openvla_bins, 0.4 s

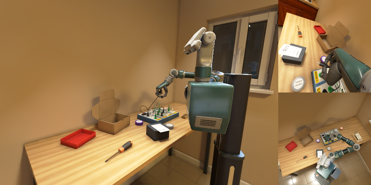R 177 44 1084, -1 100 3, -99 0 -14, 0, tips 17 35 106, 19 56 107, 7 45 63, -10 43 56, -22 42 51. Base. Camera 453, 2 -99 -16

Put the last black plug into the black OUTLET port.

178 95 166 170 90 133 0 128 128 128 128 128 128 128 128 128 128 128 128 128 128 128 128 128 128
